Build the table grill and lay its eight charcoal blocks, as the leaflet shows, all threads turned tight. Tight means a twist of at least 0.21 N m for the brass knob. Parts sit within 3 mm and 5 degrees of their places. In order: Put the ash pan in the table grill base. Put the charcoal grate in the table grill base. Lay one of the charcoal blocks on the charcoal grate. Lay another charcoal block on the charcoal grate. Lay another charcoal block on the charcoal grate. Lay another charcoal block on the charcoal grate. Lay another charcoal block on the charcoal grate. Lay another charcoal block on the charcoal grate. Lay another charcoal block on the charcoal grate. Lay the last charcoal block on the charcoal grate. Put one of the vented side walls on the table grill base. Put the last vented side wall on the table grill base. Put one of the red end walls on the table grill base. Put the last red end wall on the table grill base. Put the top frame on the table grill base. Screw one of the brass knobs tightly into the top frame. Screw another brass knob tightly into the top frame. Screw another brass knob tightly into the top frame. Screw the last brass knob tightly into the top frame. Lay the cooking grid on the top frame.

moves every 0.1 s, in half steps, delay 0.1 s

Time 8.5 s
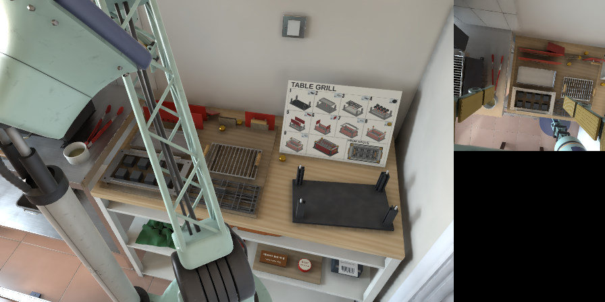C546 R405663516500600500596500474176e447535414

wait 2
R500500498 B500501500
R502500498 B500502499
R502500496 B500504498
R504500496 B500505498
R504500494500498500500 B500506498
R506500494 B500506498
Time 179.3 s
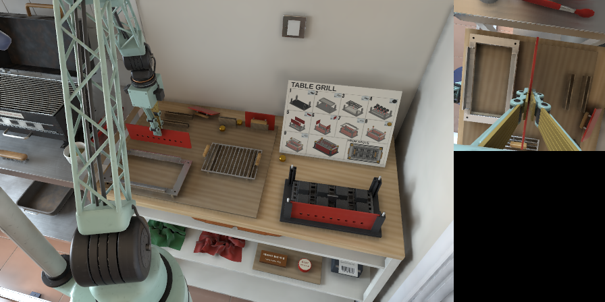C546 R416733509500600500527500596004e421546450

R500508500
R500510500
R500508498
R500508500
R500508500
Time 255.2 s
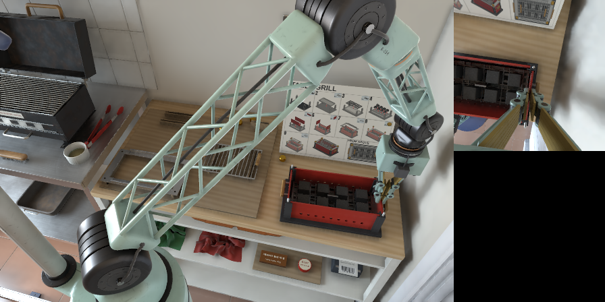C546 R616735419500600500597500478004e543562388

R500500500500500500516
hold
hold
hold
hold
hold
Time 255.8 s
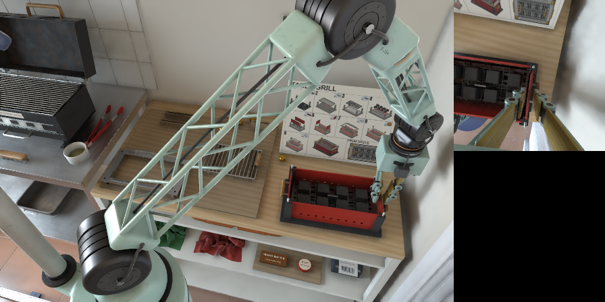C546 R616735419500600500597500478022e543562388

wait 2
R500480500
R498462500
R484456506
R466466514500496500520
R436474525498488500500
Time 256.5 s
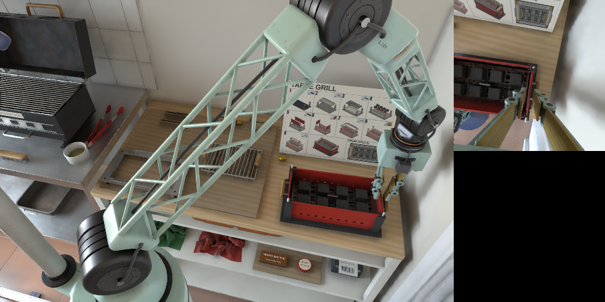C546 R615728419500600501597500478022e540558387

R408476533498482500500
R389482542500478500500
R381486542500476502500
R379488544500474504500
R377490544498472504500
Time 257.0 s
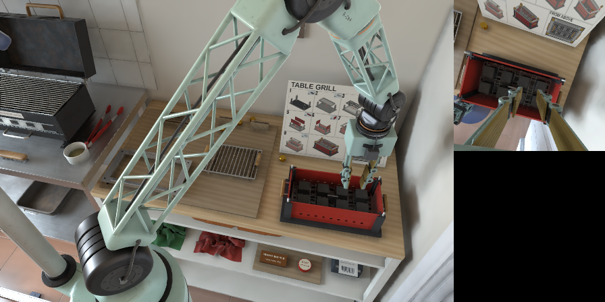C546 R591723428502600500600498494042e524546393

R377494544498472504500
R379496546500472506500
R379496544500472506500
R379496544500472506500
R377498544500472506500
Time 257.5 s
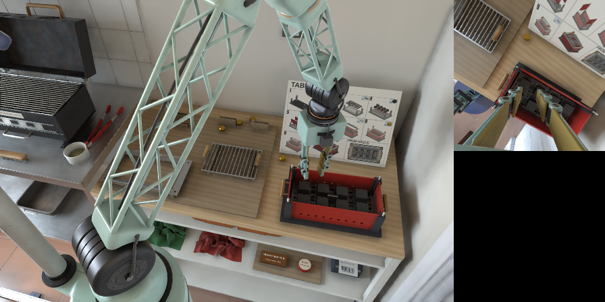C546 R558721440502600500598498520042e506537401

R377500544502470506500
R377500544502470506500
R379502544500472504500
R379502546500472504500
R377504546502472506500
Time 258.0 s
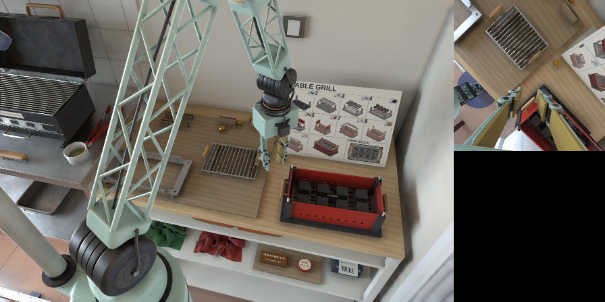C546 R526721451502600499589498545042e488532410

R377504544502472506500
R377506546500472506500
R377506546500472506500
R379506546502472506500
R377508544502472506500
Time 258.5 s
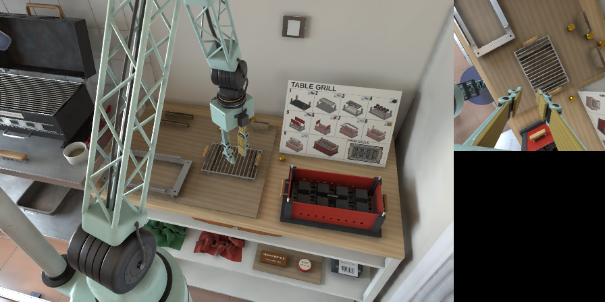C546 R493722463503600499575499566042e469530420

R377508544502472506500
R377512546500472506500
R377512546500472506500
R377514548502474506500
R377516546502474506500
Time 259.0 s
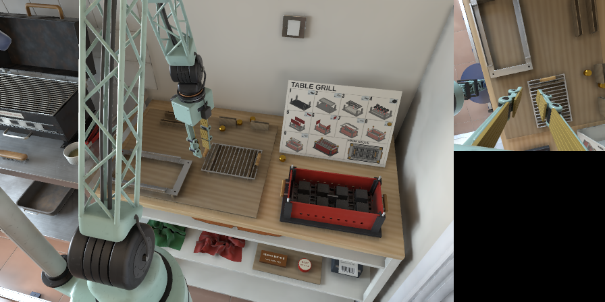C546 R461724475503600499556499583042e448532429

R377518544502474506500
R379522546502474506500
R381526544502476506500
R383532544502480506500
R397538539502484506500
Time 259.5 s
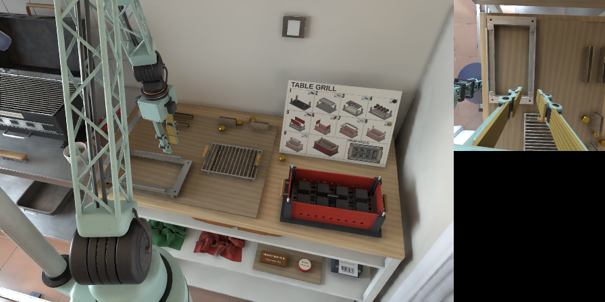C546 R429729486503600499535500594042e427537439

R418542531502490506500
R450546519502494506500
R476544510502498506500
R494534504
R498522502
